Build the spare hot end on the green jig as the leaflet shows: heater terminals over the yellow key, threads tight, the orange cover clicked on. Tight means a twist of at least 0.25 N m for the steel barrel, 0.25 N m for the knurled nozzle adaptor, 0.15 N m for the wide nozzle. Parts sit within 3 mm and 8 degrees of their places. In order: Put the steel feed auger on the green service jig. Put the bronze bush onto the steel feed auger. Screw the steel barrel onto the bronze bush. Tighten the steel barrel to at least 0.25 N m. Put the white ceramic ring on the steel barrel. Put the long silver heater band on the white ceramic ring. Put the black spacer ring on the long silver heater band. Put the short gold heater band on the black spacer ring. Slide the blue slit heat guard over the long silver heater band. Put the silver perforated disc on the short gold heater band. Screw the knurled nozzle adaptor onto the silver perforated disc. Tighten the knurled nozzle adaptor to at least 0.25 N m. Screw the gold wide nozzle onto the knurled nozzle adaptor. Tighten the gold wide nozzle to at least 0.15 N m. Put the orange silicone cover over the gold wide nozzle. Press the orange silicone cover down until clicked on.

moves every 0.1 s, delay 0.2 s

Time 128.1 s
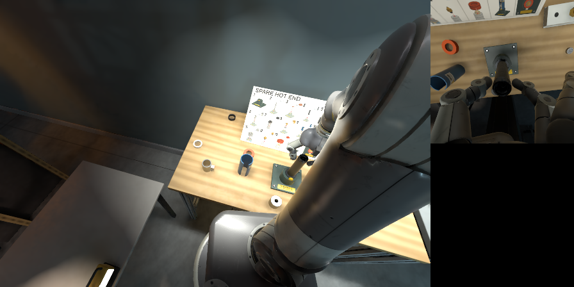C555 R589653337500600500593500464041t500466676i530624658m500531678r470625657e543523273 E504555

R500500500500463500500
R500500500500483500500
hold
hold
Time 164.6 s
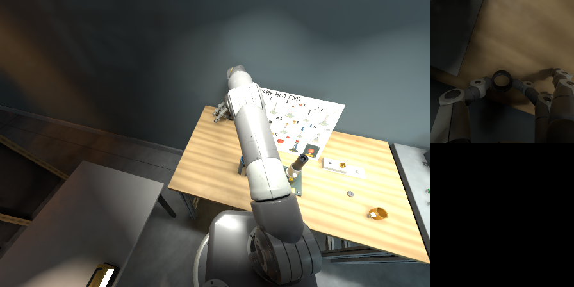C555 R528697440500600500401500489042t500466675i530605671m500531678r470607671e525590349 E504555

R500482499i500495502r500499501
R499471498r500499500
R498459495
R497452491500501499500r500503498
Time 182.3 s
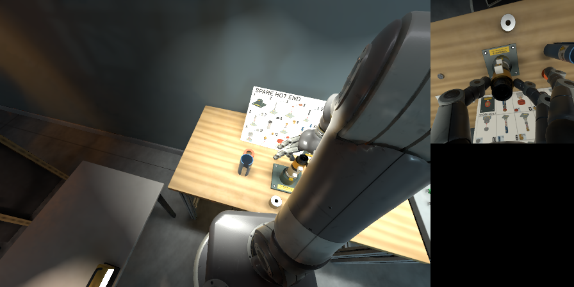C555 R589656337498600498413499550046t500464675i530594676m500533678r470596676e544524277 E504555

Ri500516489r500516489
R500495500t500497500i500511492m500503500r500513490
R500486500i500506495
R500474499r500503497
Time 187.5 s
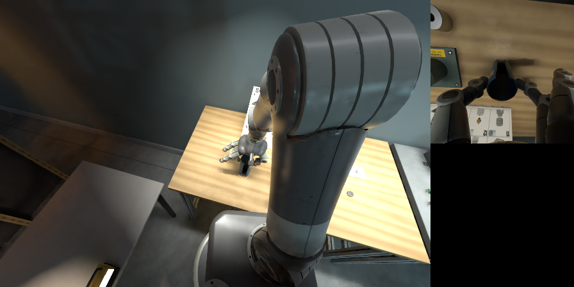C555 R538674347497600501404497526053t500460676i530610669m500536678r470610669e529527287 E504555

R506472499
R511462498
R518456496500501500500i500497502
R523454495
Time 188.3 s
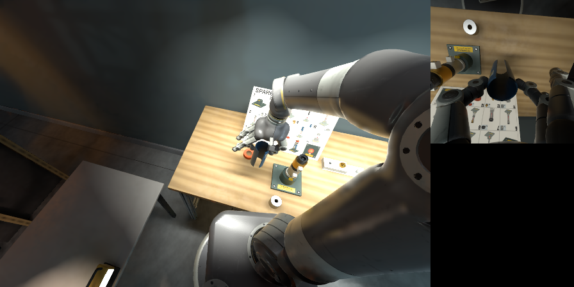C555 R550644345497600502404497527053t500460676i530603673m500536678r470599675e548522262 E504555

R535461493499501500500i500495503
R537463493e503502483
R539466492499501499500e494500489
R541469492e492499494
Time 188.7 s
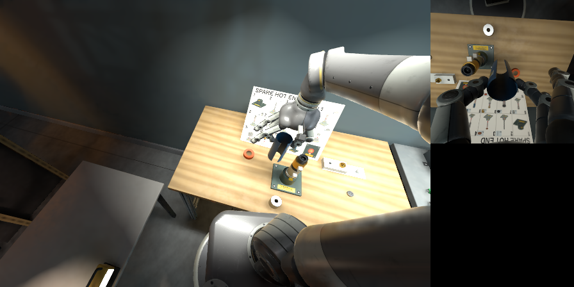C555 R565626342496600502404496529053t500460676i530600674m500536678r470599675e558524249 E504555

R542480492499501499500
R540492492
R528504495499501499500
R512512497
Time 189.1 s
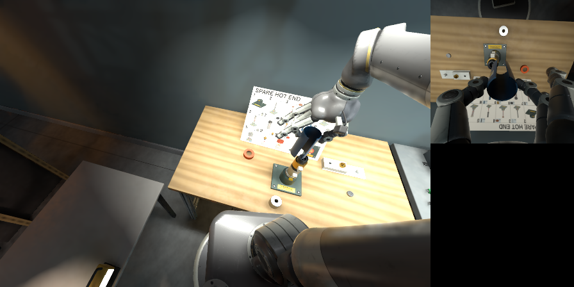C555 R584615338497600502405496530053t500460676i530598676m500536678r470599675e557524245 E504555

R503511499
R501506500
R501502500
hold
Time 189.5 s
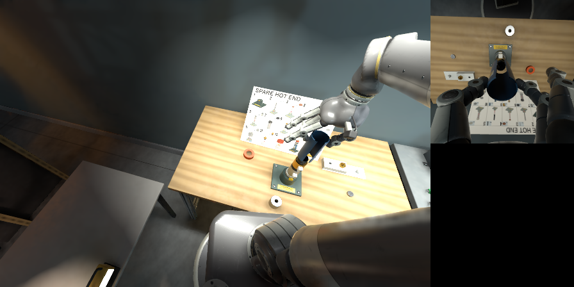C555 R589619337497600501405497531053t500460676i530598676m500536678r470599675e556523247 E504555

hold
R500503500502501500500
R500507500503502501500
R500508500
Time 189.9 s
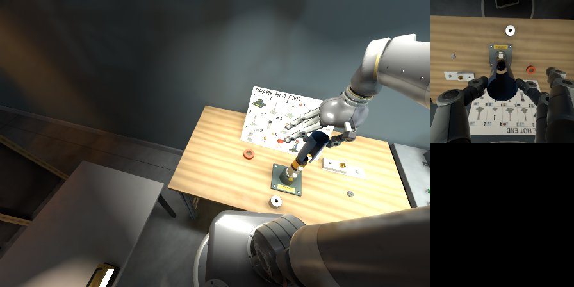C555 R589620337498600501405497531053t500460676i530598676m500536678r470599675e556523248 E504555

R499509500
R500515500
R500521500
R500528500
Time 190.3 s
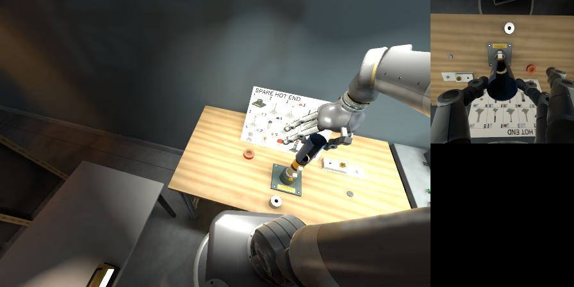C555 R589624337497600503405496532053t500460676i530598676m500536678r470599675e556523247 E504555

R500531500
R500533500
R500533500
R500532500
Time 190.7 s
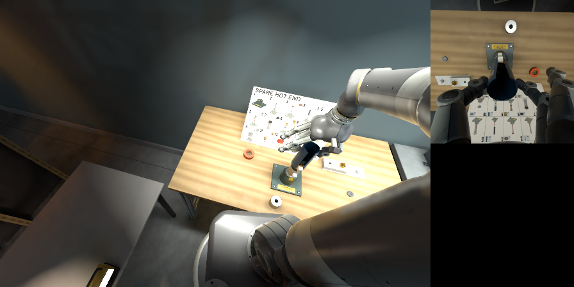C555 R589637337497600503405496532053t500460676i530598676m500536678r470599675e553523255 E504555

R500529499
R500521499
R501513500
R500508500
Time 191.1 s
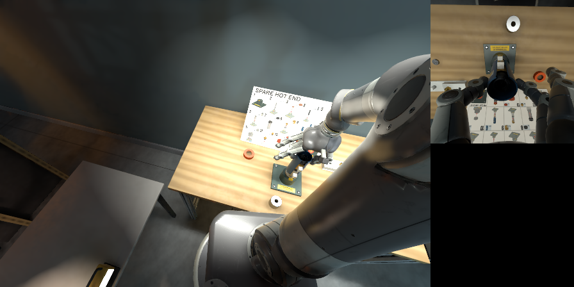C555 R589651337497600503405496532053t500460676i530598676m500536678r470599675e548523267 E504555

R499507500
R500507500
R500507500
R500507500
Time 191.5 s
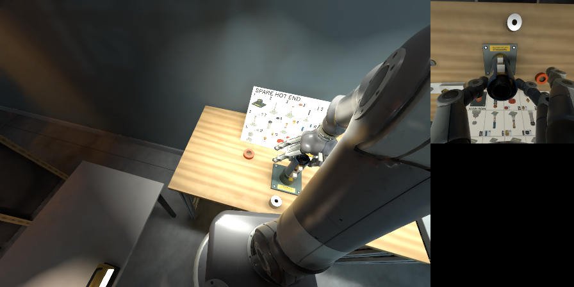C555 R589655337497600503405496532053t500460676i530598676m500536678r470599675e546523273 E504555

R500506500
R500503500
hold
hold
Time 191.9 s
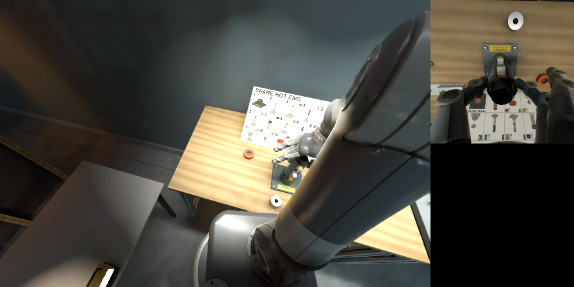C555 R589658337497600503405496532053t500460676i530598676m500536678r470599675e545524276 E504555

R500500500i500501499
Rt500501502i500505497m500494500r500504498
Rt500482506i500513492m500516505r500512492
Rt500460504i500520487m500541503r500514491
Rt500452498i500520486m500549499r500519486
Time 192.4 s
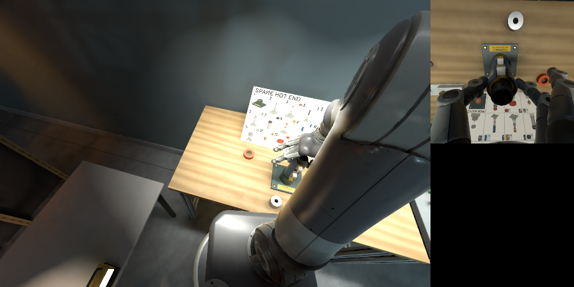C555 R589658337497600503405496532055t500459677i530601674m500537679r470602674e545524277 E504555

Ri500515489m500533496r500515488
Rm500518496r500510492
Rt500492497r500505496
Rt500496498
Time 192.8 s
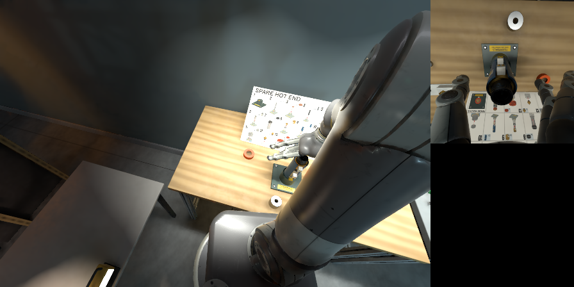C555 R589658337497600504405496532149t500413678i530624658m500585680r470622659e545524277 E504555

R500498500t500502499m500497499
R501490499t500510499m500488499
R503480499t500511499
R509469498500501500500t500510499m500490499
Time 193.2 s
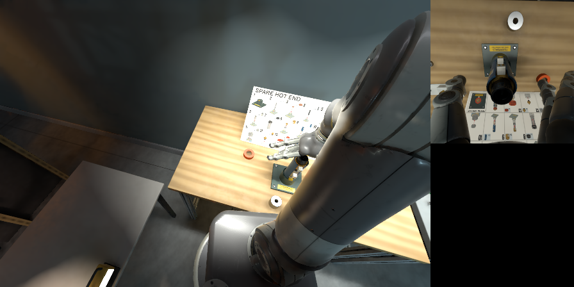C555 R589657337497600503405496532153t500411677i530623659m500587679r470625657e545524276 E504555

R518463496499503499500t500508500m500488500
R530466492499503499500t500507500m500488500
R539474490499503500500t500506500m500488500
R544484489499503500500t500507499m500488500
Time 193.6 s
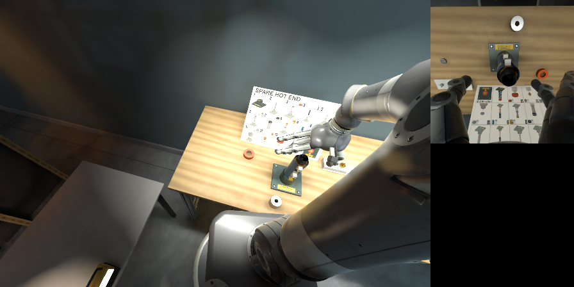C555 R595643336498600504406497534124t500424676i530623659m500571678r470625657e549522264 E504555

R547494488499503500500t500507499m500488500
R549502487499502499500t500508500m500488500e492507550
R549509488499502499500t500509500m500488499e498511556
R547515489499503499500t500509500m500488494e509515552
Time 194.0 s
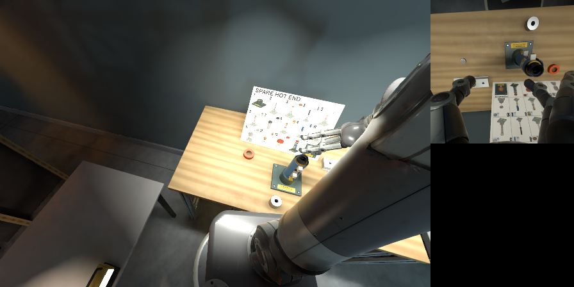C555 R615637330497600503408496538101t500432676i530623659m500556678r470625657e549523270 E504555

R545521488499503499500t500510500m500488488e518517546
R542526488500503498500t500510500m500487484e524518540
R539530490500503498500t500510500m500489489e528520534
R535534491500502499500t500509498m500491494e530522529
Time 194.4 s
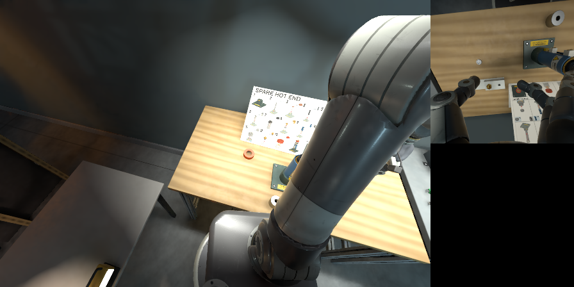C555 R636645325498600501409497542074t500442676i530623659m500539669r470625657e552530294 E504555

R532538492500502499500t500512490m500498498e532522524
R528541493500503498500t500512486m500497499e535518512
R523543494500503498500t500512485e537514501
R518545495500503498500t500511490e537513496
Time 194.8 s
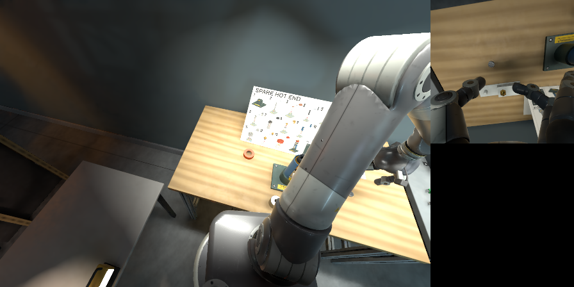C555 R651661321498600500411498545051t500456671i530623659m500530660r470625657e567540309 E504555

R514547497t500507496m500500501e536513493
R509546499501502498500t500496505i500501499m500496499r500498502e534513491
R505542499501503498500t500494504i500502498m500499500r500499500e529513491
R502531500t500500499e520511495
